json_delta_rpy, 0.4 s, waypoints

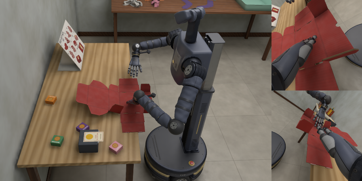R 338 -271 836, 2 30 -95, 23 93 30, 30, tips 55 104 74, 27 143 96, 4 153 102, -18 145 97, -40 123 85. L 375 100 786, -4 14 -99, -14 98 14, 29, tips 55 -104 74, 27 -143 98, 4 -154 102, -18 -145 97, -40 -123 85. Base. Camera 607 1453 2069, -12 -77 -62, -99 12 4

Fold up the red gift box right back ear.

{"right": {"position": {"x": 80.7, "y": -49.4, "z": -16.7}, "rotation": {"roll": -0.3, "pitch": 2.1, "yaw": -1.7}, "thumb": {"thumb_x": 0.1, "thumb_y": 0.0, "thumb_z": 0.0}, "index": {"index_x": -0.2, "index_y": 0.3, "index_z": -0.2}, "middle": {"middle_x": 0.0, "middle_y": 0.5, "middle_z": -0.2}, "ring": {"ring_x": 0.0, "ring_y": 0.1, "ring_z": -0.2}, "little": {"little_x": 0.1, "little_y": -0.8, "little_z": 0.7}}, "left": {"position": {"x": -0.1, "y": 5.5, "z": -7.1}, "rotation": {"roll": 2.8, "pitch": 1.0, "yaw": 0.4}, "grip": 0.14, "thumb": {"thumb_x": 0.1, "thumb_y": -0.4, "thumb_z": 0.2}, "index": {"index_x": 0.0, "index_y": -1.1, "index_z": -2.1}, "middle": {"middle_x": -1.0, "middle_y": 18.0, "middle_z": 15.1}, "ring": {"ring_x": 0.8, "ring_y": 1.0, "ring_z": 0.1}}}
